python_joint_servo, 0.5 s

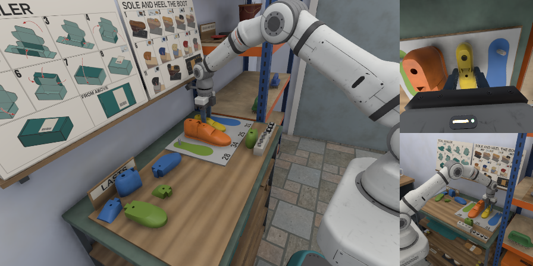R joints 6 54 70 0 56 -19, 732 -70 60, 0 0 -100, 23 -97 0, 38. Torso joints 482. Base. Camera 145 565 501, 61 -61 -51, -73 -68 -7
arm.servo_j([0.104, 0.943, 1.214, 0.000, 0.984, -0.338])
arm.gripper.move(0.038)
torso.move(0.482)
base.move(0.000, 0.000, 0.000)

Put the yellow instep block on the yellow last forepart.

arm.servo_j([0.104, 0.944, 1.214, -0.001, 0.983, -0.337])
arm.gripper.move(0.048)
